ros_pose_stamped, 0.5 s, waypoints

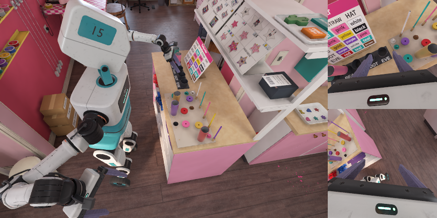R 211 -466 1191, 42 19 -89, -33 -88 -34, 128. L 437 482 1049, 57 -3 -82, -7 -100 -1, 76. Base. Camera 378 -573 1878, -2 61 -80, 100 9 4
right_pose: {position: {x: 0.2107, y: -0.4660, z: 1.1913}, orientation: {x: -0.950, y: 0.203, z: -0.192, w: 0.139}}
right_gripper: {position: 0.1280}
left_pose: {position: {x: 0.4372, y: 0.4820, z: 1.0492}, orientation: {x: 0.953, y: -0.033, z: 0.301, w: 0.006}}
left_gripper: {position: 0.0763}
base: {forward: 0.0000, left: 0.0000, turn_left: 0.000}

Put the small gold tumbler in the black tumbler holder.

right_pose: {position: {x: 0.2106, y: -0.4659, z: 1.1913}, orientation: {x: -0.950, y: 0.203, z: -0.192, w: 0.140}}
left_pose: {position: {x: 0.4360, y: 0.2907, z: 1.0372}, orientation: {x: 0.904, y: -0.304, z: 0.284, w: 0.096}}
base: {forward: -0.0003, left: 0.0000, turn_left: 0.000}
